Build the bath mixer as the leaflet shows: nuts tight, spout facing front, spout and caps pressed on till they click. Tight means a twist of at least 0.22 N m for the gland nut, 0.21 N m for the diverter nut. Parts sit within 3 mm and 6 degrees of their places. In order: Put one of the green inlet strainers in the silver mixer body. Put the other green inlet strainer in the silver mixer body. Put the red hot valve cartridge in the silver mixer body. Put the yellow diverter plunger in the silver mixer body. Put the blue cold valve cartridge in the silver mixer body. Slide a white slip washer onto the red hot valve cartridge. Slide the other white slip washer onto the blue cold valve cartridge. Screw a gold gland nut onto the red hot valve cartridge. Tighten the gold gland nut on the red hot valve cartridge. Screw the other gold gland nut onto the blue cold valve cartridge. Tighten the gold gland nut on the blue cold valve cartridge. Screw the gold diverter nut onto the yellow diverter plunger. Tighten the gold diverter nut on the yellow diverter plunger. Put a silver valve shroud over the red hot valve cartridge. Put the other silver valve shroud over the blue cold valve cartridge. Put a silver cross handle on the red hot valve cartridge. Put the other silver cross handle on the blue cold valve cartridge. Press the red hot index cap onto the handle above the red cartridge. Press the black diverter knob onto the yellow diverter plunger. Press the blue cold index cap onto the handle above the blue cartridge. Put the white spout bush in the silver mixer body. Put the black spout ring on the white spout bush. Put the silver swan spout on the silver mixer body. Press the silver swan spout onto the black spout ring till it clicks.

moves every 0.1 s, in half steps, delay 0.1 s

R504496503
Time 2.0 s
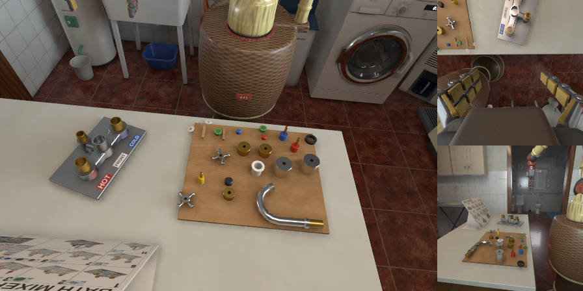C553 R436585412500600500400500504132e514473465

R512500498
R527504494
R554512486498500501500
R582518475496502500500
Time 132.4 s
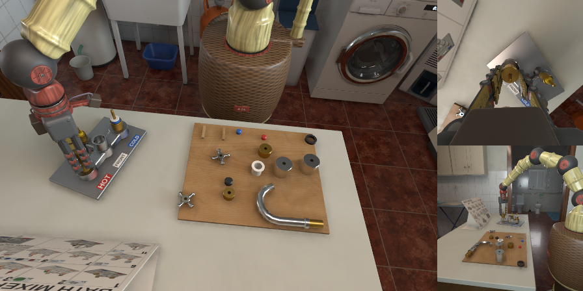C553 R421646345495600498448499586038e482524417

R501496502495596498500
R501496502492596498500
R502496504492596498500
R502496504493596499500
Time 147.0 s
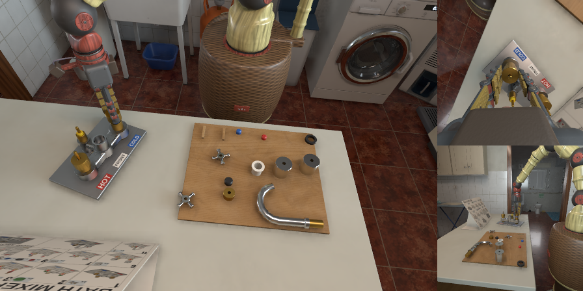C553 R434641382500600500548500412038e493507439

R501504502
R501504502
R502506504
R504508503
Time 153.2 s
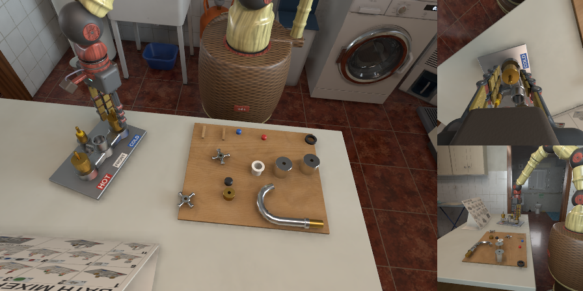C553 R434646382498600500584502446047e492509438

R503496501500418500500
R501496502502400499500
R501496502503396501500
R501498502503396501500
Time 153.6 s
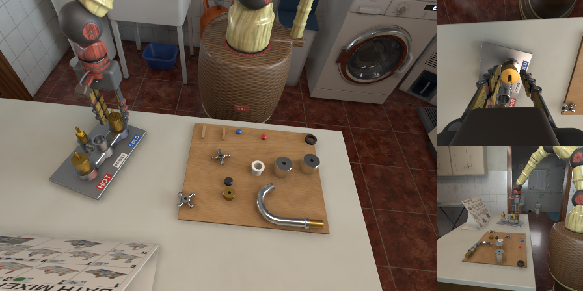C553 R434646382498600500600502502047e492509438

R504496503503396501500
R504496503502396499500
R501496502502396499500
R501496502500396500500
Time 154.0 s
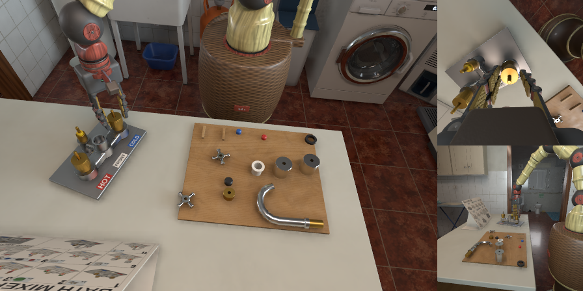C553 R434646382498600500569501572047e492508438

R501496502501396502500
R502496504503396501500
R504498503503396501500
R503498501503398501500
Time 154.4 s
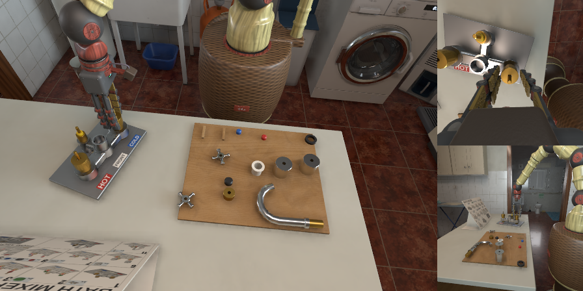C553 R434646382498600500498500600047e492508438

R501496502503398501500
R501496502502396499500
R501496502502396499500
R501496502503396501500
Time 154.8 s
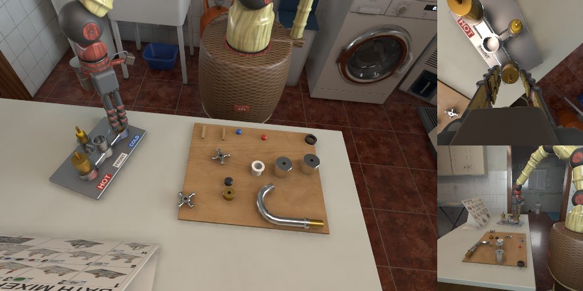C553 R434646382498600500428499569047e492508438

R504496503503396501500
R504498503503396501500
R503498501501396502500
R501498502502396499500
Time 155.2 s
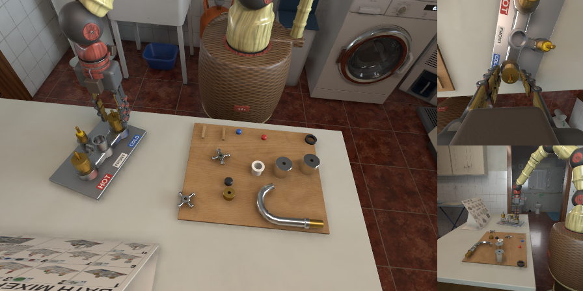C553 R434646382498600500400498498047e492508437

R502496504502398499500
R501496502503398501500
R504496503501396502500
R504496503501396502500
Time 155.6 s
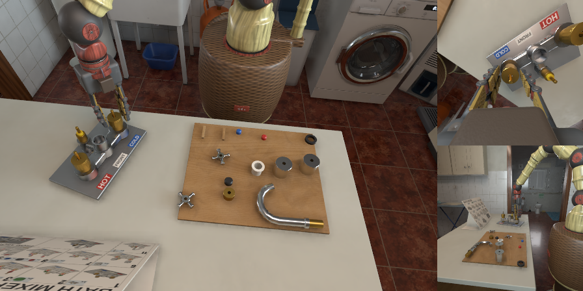C553 R434646382498600500423498436047e492508437

R502496504503396501500
R501496502503396501500
R502498499502396499500
R503498501502396499500
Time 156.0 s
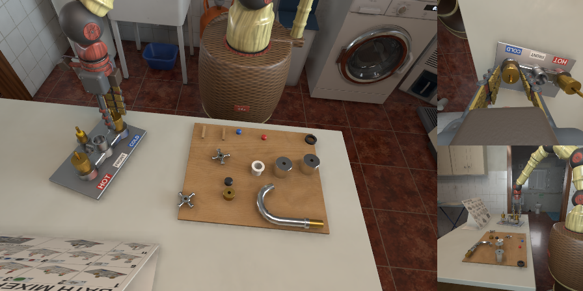C553 R434646382498600500501500400047e492508438

R501496502503404501500
R502496504501440502500
hold
hold
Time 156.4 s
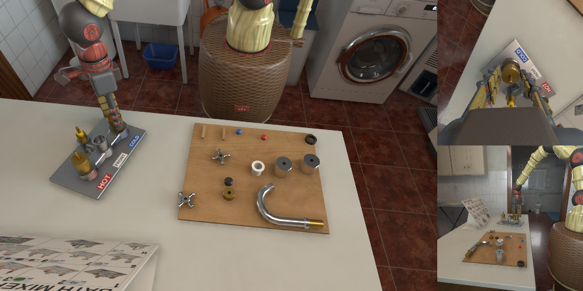C553 R434646382498600500554501416047e492508437

R501496502500500500484
hold
R503496501
hold
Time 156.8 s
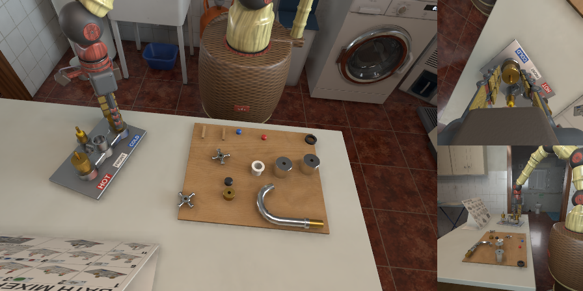C553 R434646382498600500554501416045e492508437

hold
hold
hold
R502496504500500500492
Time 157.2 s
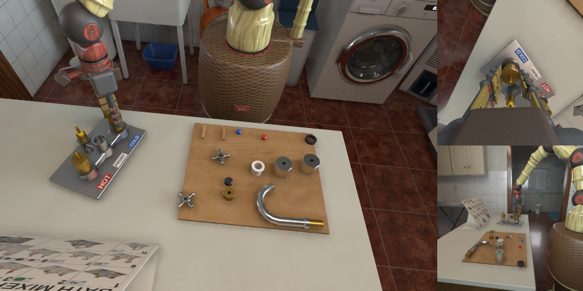C553 R434646382498600500554501416038e492508437

hold
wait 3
R502496504498544501500
R502496504497588499500
R502496504497604499500
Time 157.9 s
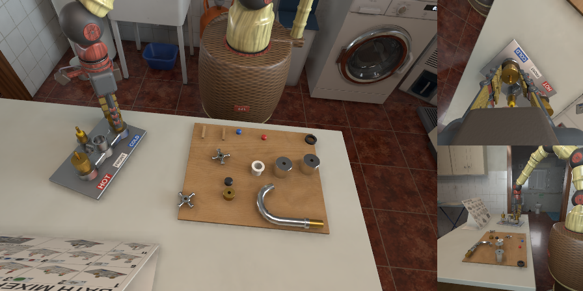C553 R434646382497600500543501410038e492508437

R502496504497604499500
R502496504496604500500
R502496504496606500500
R502496504496606500500
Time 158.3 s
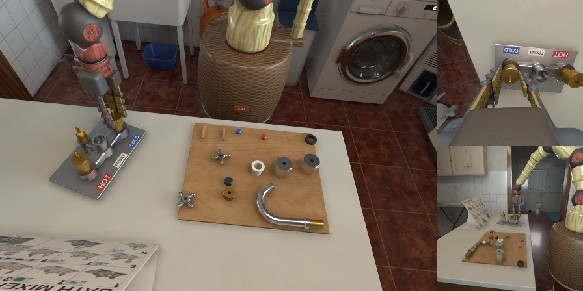C553 R434646381498600500468500405038e492508437

R502496504496604502500
R502496504496604502500
R502496504496606502500
R502496504496606502500
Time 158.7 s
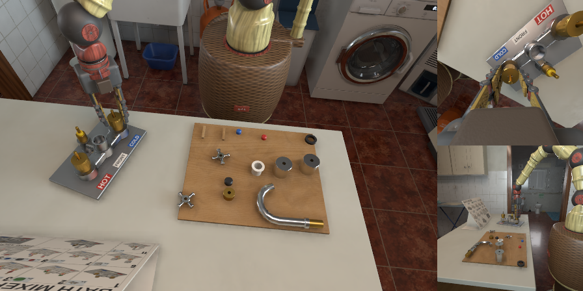C553 R434646381498600500411499455038e492508437

R502496504496604502500
R502496504496604502500
R502496504498606501500
R502496504498606501500
